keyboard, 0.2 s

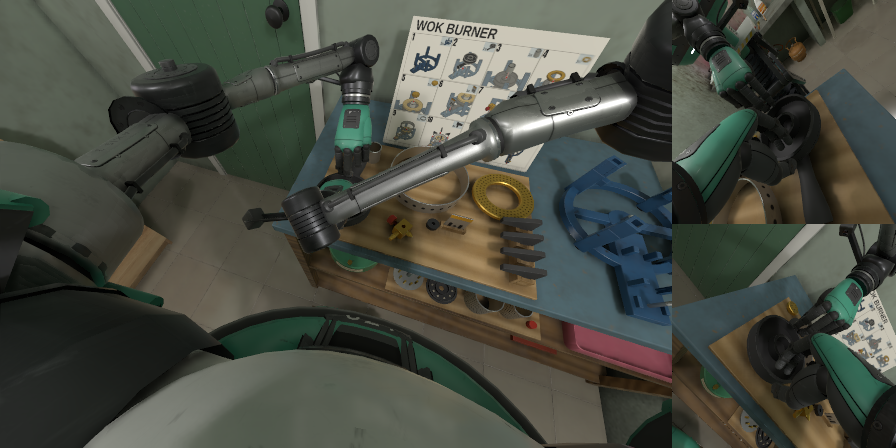R 1 424 242, 22 98 3, 8 -5 100, 20, tips 15 30 124, 24 64 125, 7 64 125, -10 40 66, -21 39 60. L 21 423 385, 9 99 -7, 21 5 98, 20, tips 15 -30 124, 24 -64 125, 6 -64 125, -10 -40 66, -22 -39 60. Base. Head 14 57. Camera 516, -2 88 47, 100 2 0

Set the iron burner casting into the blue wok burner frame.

R> a1 x1 L> x1
